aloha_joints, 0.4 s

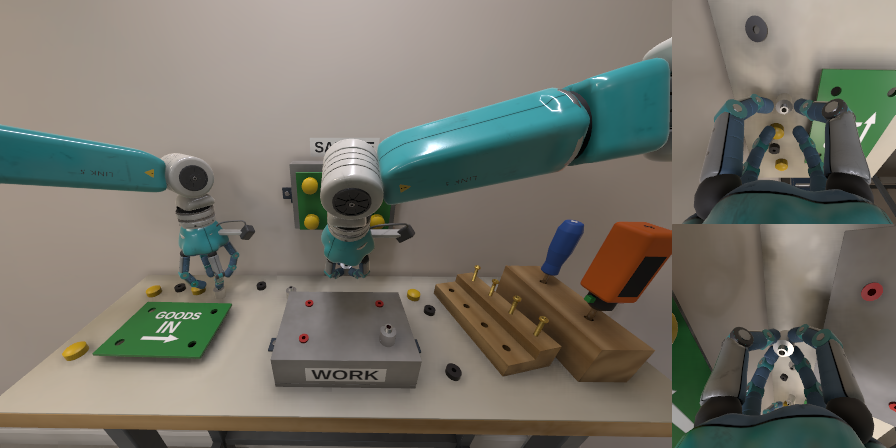R joints 75 19 -87 83 -131 72 134, 521 -19 97, 47 -1 -88, -62 71 -34, 16, tips 0 -15 122, 15 0 123, 0 15 123, -14 0 122. L joints 64 39 -76 65 -100 72 -97, 545 253 49, 0 0 -100, -72 -70 0, 34, tips 0 24 123, 24 0 123, 0 -24 123, -24 0 123. Torso joints 571. Base. Head 0 25. Camera 169 0 348, 91 0 -42, 0 -100 0
[1.119, 0.677, -1.320, 1.129, -1.747, 1.259, -1.698, 0.27, 0.000, 0.024, 0.123, 0.024, 0.000, 0.123, 0.000, -0.024, 0.123, -0.024, 0.000, 0.123, 1.313, 0.331, -1.513, 1.440, -2.294, 1.250, 2.341, 0.13, 0.000, -0.015, 0.122, 0.015, 0.000, 0.123, 0.000, 0.015, 0.123, -0.014, 0.000, 0.122, 0.571, 0.000, 0.000, 0.000, 0.000, 0.436]

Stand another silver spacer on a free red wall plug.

[1.119, 0.677, -1.320, 1.129, -1.747, 1.259, -1.698, 0.27, 0.000, 0.024, 0.123, 0.024, 0.000, 0.123, 0.000, -0.024, 0.123, -0.024, 0.000, 0.123, 1.338, 0.391, -1.480, 1.576, -2.247, 1.327, 2.370, 0.01, 0.000, -0.008, 0.119, 0.002, 0.000, 0.117, 0.000, 0.003, 0.117, -0.002, 0.000, 0.116, 0.571, 0.000, 0.000, 0.000, -0.001, 0.436]
